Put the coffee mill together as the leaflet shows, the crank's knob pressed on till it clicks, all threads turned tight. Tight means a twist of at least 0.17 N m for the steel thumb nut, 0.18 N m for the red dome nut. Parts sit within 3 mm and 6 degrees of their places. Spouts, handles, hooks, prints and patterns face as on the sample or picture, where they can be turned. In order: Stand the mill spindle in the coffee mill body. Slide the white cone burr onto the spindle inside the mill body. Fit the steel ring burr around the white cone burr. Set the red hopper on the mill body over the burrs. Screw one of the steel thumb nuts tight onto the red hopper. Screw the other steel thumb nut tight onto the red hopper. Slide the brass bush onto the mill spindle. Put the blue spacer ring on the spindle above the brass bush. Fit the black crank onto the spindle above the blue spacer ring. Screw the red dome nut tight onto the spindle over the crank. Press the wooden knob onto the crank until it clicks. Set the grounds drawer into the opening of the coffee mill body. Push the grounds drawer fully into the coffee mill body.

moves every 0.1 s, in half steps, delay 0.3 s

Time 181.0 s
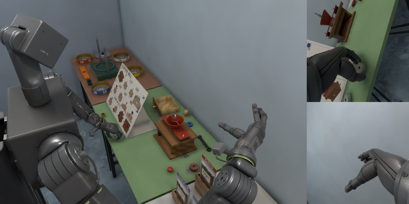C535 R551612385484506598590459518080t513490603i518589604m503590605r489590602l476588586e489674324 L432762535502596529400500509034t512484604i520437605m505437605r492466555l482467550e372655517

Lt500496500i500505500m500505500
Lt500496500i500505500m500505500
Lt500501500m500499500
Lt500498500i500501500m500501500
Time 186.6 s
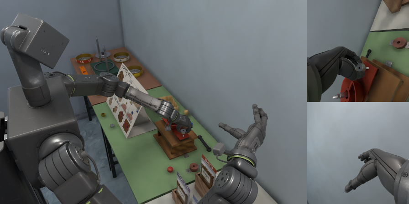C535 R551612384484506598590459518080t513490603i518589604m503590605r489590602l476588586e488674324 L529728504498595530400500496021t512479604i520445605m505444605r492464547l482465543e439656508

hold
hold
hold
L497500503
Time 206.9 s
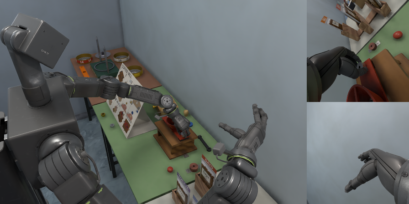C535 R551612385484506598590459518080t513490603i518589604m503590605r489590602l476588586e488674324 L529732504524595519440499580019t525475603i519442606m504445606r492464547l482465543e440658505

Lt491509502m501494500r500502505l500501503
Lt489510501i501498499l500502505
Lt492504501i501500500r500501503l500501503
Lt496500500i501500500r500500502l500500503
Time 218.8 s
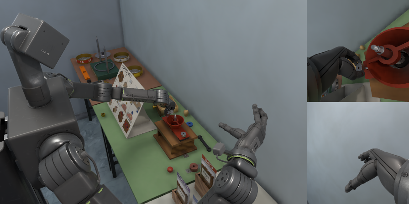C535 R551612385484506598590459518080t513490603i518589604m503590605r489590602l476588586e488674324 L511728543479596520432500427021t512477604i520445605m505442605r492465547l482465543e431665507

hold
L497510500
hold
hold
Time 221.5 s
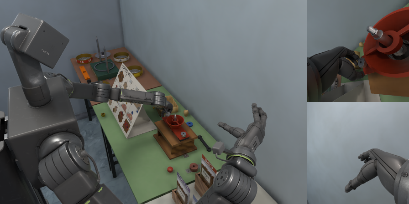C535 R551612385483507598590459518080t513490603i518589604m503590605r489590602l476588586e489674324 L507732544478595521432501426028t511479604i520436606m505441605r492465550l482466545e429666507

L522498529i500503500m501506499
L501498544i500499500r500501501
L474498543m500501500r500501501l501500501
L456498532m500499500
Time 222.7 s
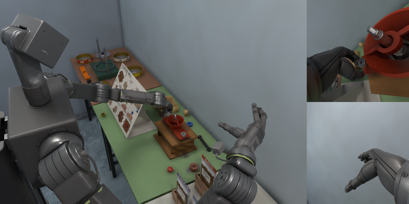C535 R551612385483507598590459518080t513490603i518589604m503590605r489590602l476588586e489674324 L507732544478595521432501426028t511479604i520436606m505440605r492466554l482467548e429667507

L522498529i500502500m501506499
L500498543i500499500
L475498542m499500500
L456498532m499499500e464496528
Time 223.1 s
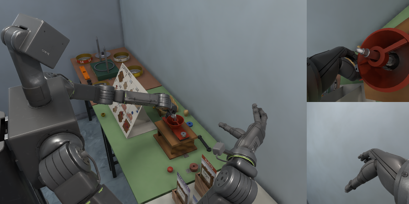C535 R551612385484506598590459518080t513490603i518589604m503590605r489590602l476588586e488675324 L514732541478595521432500427028t512481604i520441605m505439605r492466554l482468549e435666503

L446500514t495495500
L449502493t493491499
L471502469t495492499
L495500454t499498500r500500501l500500501
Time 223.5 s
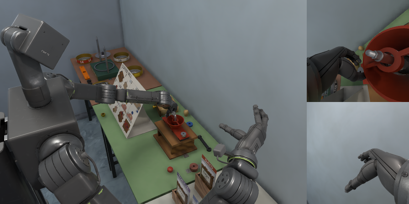C535 R551612384484506598590459517080t513490603i518589604m503590605r489590602l476588586e488674324 L513731545478595520432500427034t518488605i520441605m505441605r492466554l482468549e436665503

L520498456t501501500
L538498462i500505500
L545498482i500510499m501501500
L541498505i500509499m501506499
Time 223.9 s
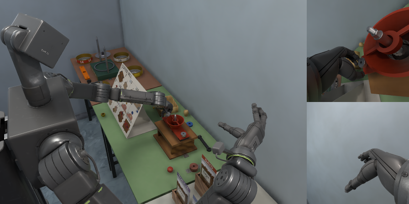C535 R551612385483507598590459518080t513490603i518589604m503590605r489590602l476588586e488674324 L507732544478595521432501426028t511479604i520436606m505440605r492466554l482468549e429666507

L522498529i500503500m501507499
L501498544i500499500m500502499
L474498543
L456498532i500498500m500499500
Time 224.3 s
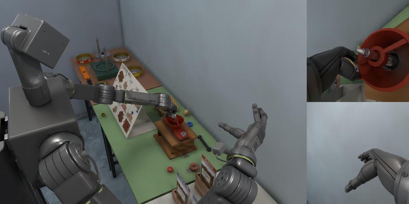C535 R551612385484506598590459518080t513490603i518589604m503590605r489590602l476588586e488674324 L514732541478595521432500427028t512481604i520442605m505439606r492466555l482468550e435666503

L446502514t495495500
L451502495t493492499
L472500471t495492499
L495498454t499498500
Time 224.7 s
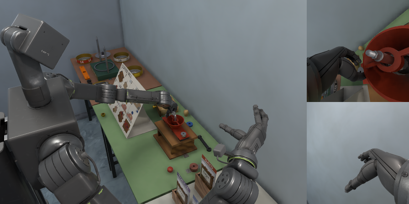C535 R551612384484506598590459517080t513490603i518589604m503590605r489590602l476588586e488674324 L512731546478595521432500427034t517487605i520441605m505441605r492466555l482468550e433665505

L521498453t501500500
L538498462t502502500
L545498482i500510499
L541498505i500509499
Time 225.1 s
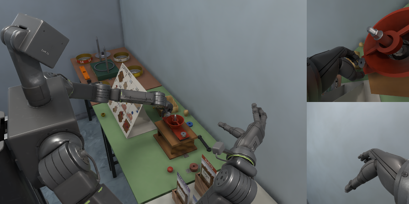C535 R551612385483507598590459518080t513490603i518589604m503590605r489590602l476588586e488674324 L507732544478595521432501426028t511479604i520436606m505441605r492466555l482468550e429667507

L522498529i500502500m501506499
L501498541i500499500
L481498527m500501500e493492511
L469498503m500499500e471500522
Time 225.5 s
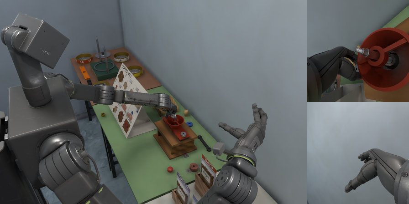C535 R551612385484506598590459518080t513490603i518589604m503590605r489590602l476588586e488674324 L514732541478595521432500427028t512481604i520442605m505439605r492466555l482468550e435667503

L471500493t496496500
L478502493t494496500
L489500496t495497500
Lt498498500
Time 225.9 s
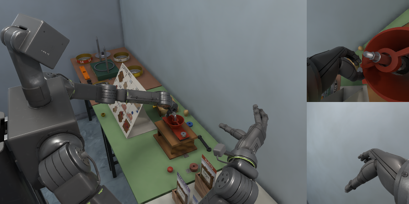C535 R551612384484506598590459517080t513490603i518589604m503590605r489590602l476588586e488674324 L514731544478595521432500427030t517484604i520441605m506441605r492466555l482468550e436665503

Lt501500500
hold
L494498500
L479500503
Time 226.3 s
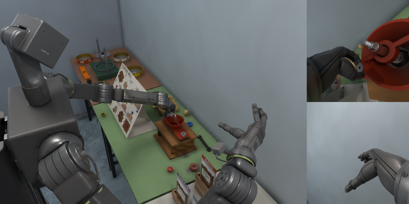C535 R551612385484506598590459518080t513490603i518589604m503590605r489590602l476588586e488674324 L511732544478595521432500427027t511480604i520441605m506440605r492466555l482468550e433666505

L464502504
L471502491
L489502472
L514502464
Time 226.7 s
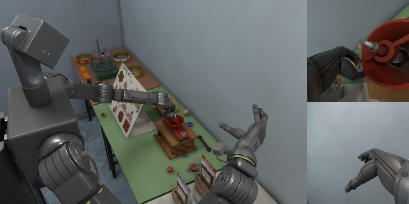C535 R551612385484506598590459518080t513490603i518589604m503590605r489590602l476588586e488674324 L511732544478595521432500427028t512481604i520441605m506440605r492466555l482468550e432666505

L534502469i499509499
L544500484i499512499m500505499
L541500505i499511499m500509499
L523498527i500503500m500509499
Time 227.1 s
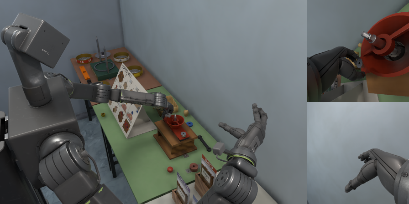C535 R551612385483507598590459518080t513490603i518589604m503590605r489590602l476588586e488674324 L508732542478595521432501426034t512481604i520432606m505436606r492466555l482468550e429667506

L499498543i501498500m500503499
L475498542m500499500
L456500532i500497500
L448500513
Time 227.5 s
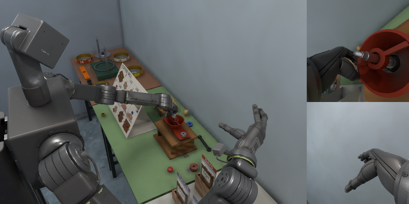C535 R551612384484506598590459518080t513490603i518589604m503590605r489590602l476588586e488674324 L514732542478595521432500427025t512481604i519444605m505442605r492466555l482468550e437666502

L449502493t493493499m500499500
L471500469t495493499
L495498454t499498500
L521498453t501500500
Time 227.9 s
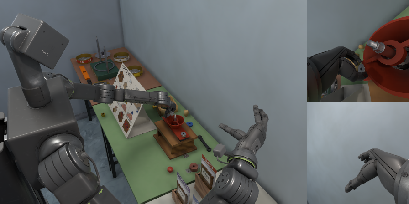C535 R551612384484506598590459518080t513490603i518589604m503590605r489590602l476588586e488674324 L511732546478595521432500427031t515485605i520441605m505441605r492466555l482468550e433666505

L538498462i501507500
L547498481t501501500i501511499
L541498505i500511499m501507499
L522498529i500503499m501508498
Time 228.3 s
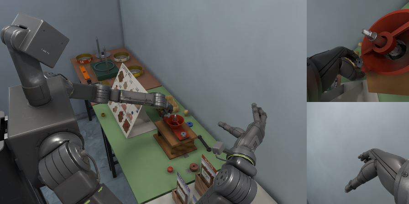C535 R551612385483507598590459518080t513490603i518589604m503590605r489590602l476588586e488674324 L508732543478595521432501426032t512480604i519431606m505438606r492466555l482468550e429667506

L501498544i500499500m500503499
L475498542
L456498532i500498501m500499501e465496530
L448500513
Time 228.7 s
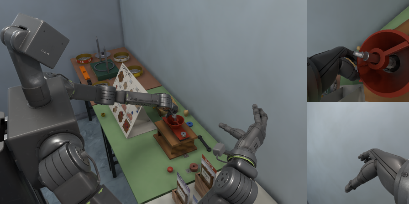C535 R551612384484506598590459518080t513490603i518589604m503590605r489590602l476588586e488674324 L514732542478595521432500427026t512481604i520443605m505441605r492466555l482468550e437666502

L451502492t494493499
L471502469t495493499
L495500454t499498500
L519498455t501500500
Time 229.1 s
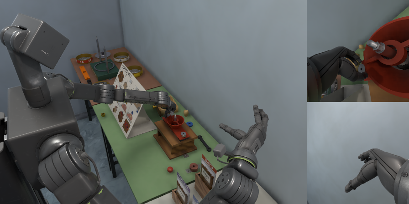C535 R551612384484506598590459518080t513490603i518589604m503590605r489590602l476588586e488674324 L511732546478595521432500427032t515485605i520441606m505441605r492466555l482468550e433666505

L538498462i500506499
L545498482t501501500i500511498m500502499
L539498503i499510498m501507498
L522498529i500503499m501508497
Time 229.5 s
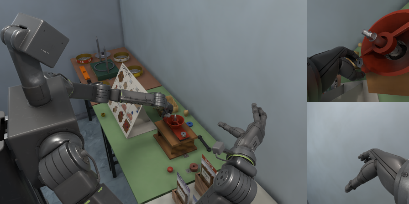C535 R551612385483507598590459518080t513490603i518589604m503590605r489590602l476588586e488674324 L508732543478595521432501426032t512480604i520432606m505438606r492466555l482468550e429667506

L500498543i500499500m500503499
L475498542i500497501m499500500
L458500534m500498501
L458500525
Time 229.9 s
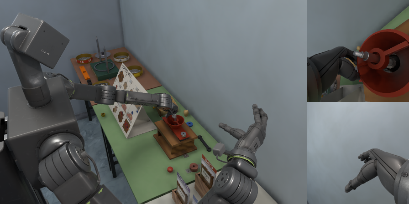C535 R551612384484506598590459518080t513490603i518589604m503590605r489590602l476588586e488674324 L514732542478595521432500427026t512481604i520443604m506441605r492466555l482468550e437666502

Lt494493499
Lt495493499
Lt498497500
Lt501500500
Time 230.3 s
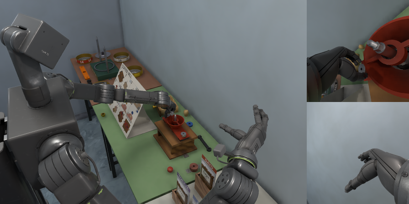C535 R551612384484506598590459518080t513490603i518589604m503590605r489590602l476588586e488674324 L511732546478595521432500427033t515486605i520440605m505440605r492466555l482468550e434666504

hold
hold
hold
L485500489
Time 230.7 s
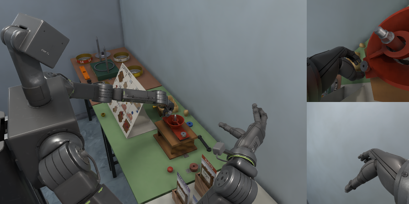C535 R551612385483506598590459518080t513490603i518589604m503590605r489590602l476588586e488674324 L509732548478595521432500427027t511480604i520440605m506440605r492466555l482468550e432666505

L478500474
L483500459
L498498452
L520498456
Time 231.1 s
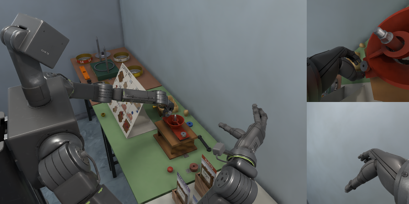C535 R551612385484506598590459518080t513490603i518589604m503590605r489590602l476588586e488674324 L509732547478595521432500427028t512481604i520440605m506440605r492466555l482468550e432666505

L540498463i500508499
L547498481i500512498m500503499
L542498503i500511498m500507498
L523498527i500503499m500508498
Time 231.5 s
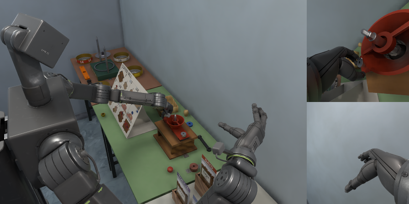C535 R551612385483507598590459518080t513490603i518589604m503590605r489590602l476588586e488674324 L508732543478595521432501426034t512481604i520431606m505438606r492466555l482468550e429667506

L501498544i500499501m500503500
L475498542i500497501m500500501
L456498532e464496531
L445500513m500499500
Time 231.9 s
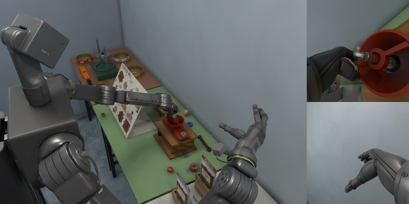C535 R551612384484506598590459518080t513490603i518589604m503590605r489590602l476588586e488674324 L515732542478595521432500427026t512481604i520443604m505441605r492466555l482468550e437666502

L449502493t494493500
L471502469t495493500
L495500454t499498500
L522498455t501500500
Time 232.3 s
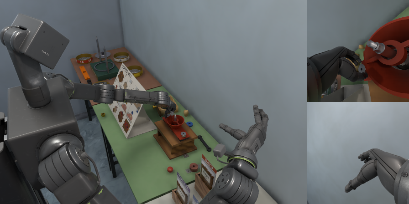C535 R551612384484506598590459518080t513490603i518589604m503590605r489590602l476588586e488674324 L511732546478595521432500427032t515485605i520440605m505441606r492466555l482468550e433666505

L538498462t501502500i500507499
L545498482i500511499
L541498502i500510499m501507499
L523498527i500503500m501508498
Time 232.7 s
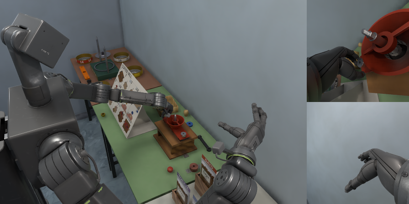C535 R551612385483507598590459518080t513490603i518589604m503590605r489590602l476588586e489674324 L508732543478595521432501426032t512480604i520432606m505438606r492466555l482468550e429667506

L500498543i500499500m500503499
L474498543t501500500m500499500
L456498532i500498500
L448500513t496495499
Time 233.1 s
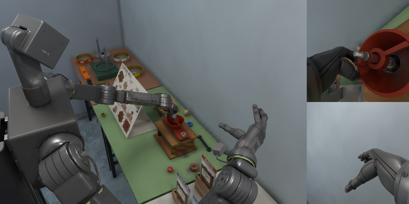C535 R551612384484506598590459518080t513490603i518589604m503590605r489590602l476588586e488675324 L515732541478595521432500427027t512481605i520443605m505441605r492466555l482468550e437666502

L449502493t492494499
L471502472t493494499
L494500456t498498500
L519498455t500501500
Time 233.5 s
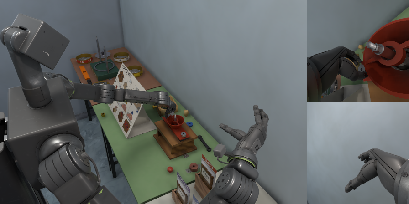C535 R552612384484506598590459517080t513490603i518589604m503590605r489590602l476588586e488674324 L511732546478595521432500427032t517485605i520441605m505440605r492466555l482468550e433666505

L538498462t501501500
L548498480i501511499m500501500
L547498500i501512499m501504499
L528496521i500508499m501506498
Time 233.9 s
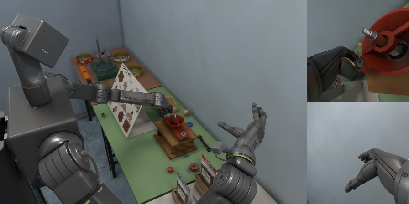C535 R551612386483507598590459518080t513490603i518589604m503590605r489590602l476588586e489674324 L507732543478595521433501426032t511480604i519432606m505439605r492466555l482468550e429667506

L503496537i500501500m501503499
L481498524i500497500
L469498503m500499500
L471500493t497498500
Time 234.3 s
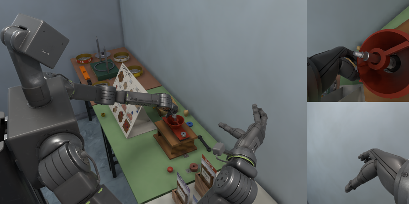C535 R551612384484506598590459517080t513490603i518589604m503590605r489590602l476588586e488674324 L515732542478595521432500426026t512481604i520443605m505440605r492466555l482468550e437666502

L479500494t496498500
Lt497499500
Lt499500500
Lt501500500
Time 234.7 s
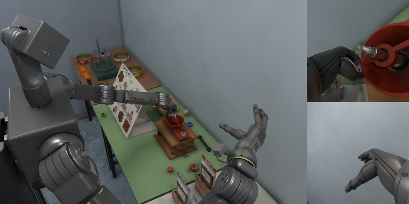C535 R551612384484506598590459518080t513490603i518589604m503590605r489590602l476588586e488674324 L512732544478595521432500427029t514482604i520441605m505440605r492466555l482468550e434667503

Lt501500500
Lt501498500i500502500m500502500
Lt500495500i500504500m500504500
L498500501
